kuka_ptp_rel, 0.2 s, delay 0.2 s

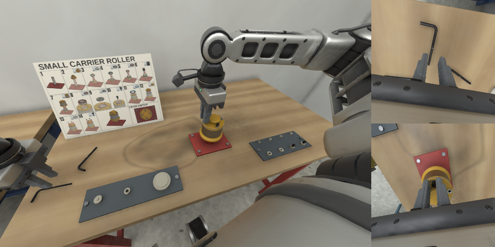R joints 108 61 -99 122 101 -91 -18, 363 -234 146, 0 0 -100, 98 -20 0, 13. L joints 98 57 -108 107 91 -78 -55, 425 259 48, 0 0 -100, 96 -26 0, 22. Torso joints 365. Base. Camera 113 -37 421, 64 -32 -70, -45 -89 0

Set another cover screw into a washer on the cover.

R: PTP_REL {A1 0.96, A2 9.68, A3 0.56, A4 4.59, A5 -0.34, A6 -2.86, A7 3.13}
L: PTP_REL {A1 -0.05, A2 -0.03, A3 0.00, A4 -0.13, A5 0.03, A6 0.03, A7 -0.10}
